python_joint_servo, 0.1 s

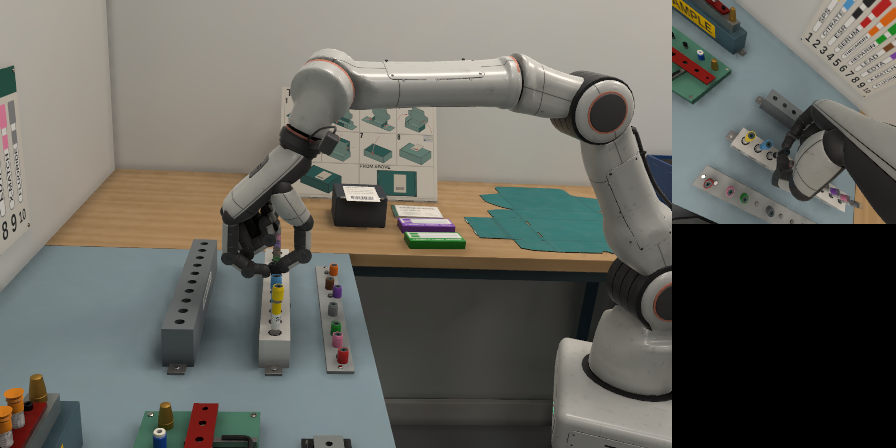R joints -29 24 69 -24 77 -15, 629 332 105, -23 -10 -97, 89 38 -26, 2, tips 24 50 154, 26 82 156, 9 64 89, -15 61 79, -32 59 72. Torso joints 337. Camera 268 1183 514, 29 -90 -33, -95 -32 6
arm.servo_j([-0.507, 0.419, 1.202, -0.426, 1.339, -0.259])
arm.gripper.move(0.002)
arm.move_thumb(0.024, 0.050, 0.154)
arm.move_index(0.026, 0.082, 0.156)
arm.move_middle(0.009, 0.064, 0.089)
arm.move_ring(-0.015, 0.061, 0.079)
arm.move_little(-0.032, 0.059, 0.072)
torso.move(0.337)

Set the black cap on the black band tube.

arm.servo_j([-0.516, 0.336, 1.338, -0.393, 1.171, -0.182])
arm.gripper.move(0.000)
arm.move_thumb(0.026, 0.056, 0.152)
arm.move_index(0.027, 0.075, 0.153)
arm.move_ring(-0.015, 0.062, 0.079)
arm.move_little(-0.031, 0.059, 0.072)
